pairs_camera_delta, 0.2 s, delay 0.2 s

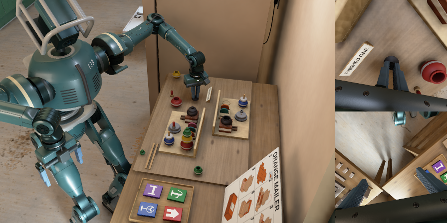R -326 185 1067, 2 76 65, 68 -49 55, 110. L 137 -82 1692, 1 75 66, -95 21 -22, 10. Base. Camera 1088, -2 -76 -65

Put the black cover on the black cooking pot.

R: position x=+0 y=+0 z=+0 | L: position x=+37 y=+12 z=-78 grip=-10
